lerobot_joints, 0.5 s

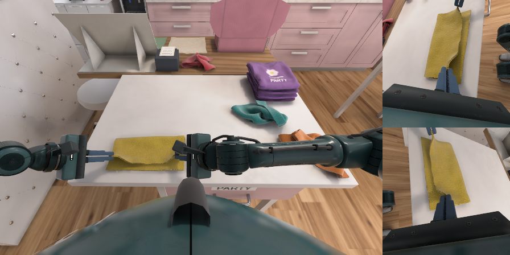R joints 62 34 -93 125 24 -55 4, 381 36 848, 45 58 -68, 84 -1 54, 2. L joints 43 88 -75 126 92 -21 -76, 379 252 846, 44 -58 -69, -84 -1 -54, 3. Torso joints 363. Base. Head 0 49. Camera 108 0 1288, 66 0 -75, 0 -100 0
{"right_j1.pos": 61.6, "right_j2.pos": 33.7, "right_j3.pos": -93.4, "right_j4.pos": 125.3, "right_j5.pos": 24.3, "right_j6.pos": -54.9, "right_j7.pos": 4.4, "right_grip.pos": 2, "left_j1.pos": 43.1, "left_j2.pos": 88.3, "left_j3.pos": -75.0, "left_j4.pos": 125.6, "left_j5.pos": 91.8, "left_j6.pos": -20.9, "left_j7.pos": -76.4, "left_grip.pos": 3, "t1.pos": 363.2, "forward.pos": 0.0, "left.pos": 0.0, "turn_left.pos": 0.0, "pan.pos": -0.1, "tilt.pos": 48.8}

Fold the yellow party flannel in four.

{"right_j1.pos": 57.1, "right_j2.pos": 33.8, "right_j3.pos": -94.8, "right_j4.pos": 125.6, "right_j5.pos": 14.9, "right_j6.pos": -55.3, "right_j7.pos": 5.7, "right_grip.pos": 1, "left_j1.pos": 39.8, "left_j2.pos": 88.7, "left_j3.pos": -77.8, "left_j4.pos": 125.9, "left_j5.pos": 86.2, "left_j6.pos": -13.2, "left_j7.pos": -76.4, "left_grip.pos": 0, "t1.pos": 363.2, "forward.pos": 0.1, "left.pos": -0.2, "turn_left.pos": 0.0, "pan.pos": -0.1, "tilt.pos": 48.8}
